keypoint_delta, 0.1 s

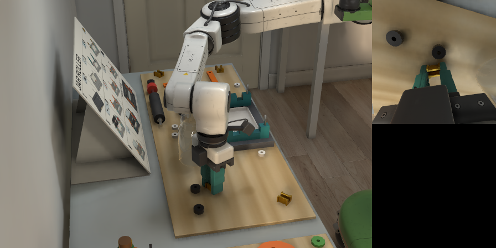R 41 773 956, 0 100 0, -56 0 83, 24. Base. Camera 796, -1 54 84, 100 3 0

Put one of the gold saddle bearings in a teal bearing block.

R500487500495501507505501493 B500500500
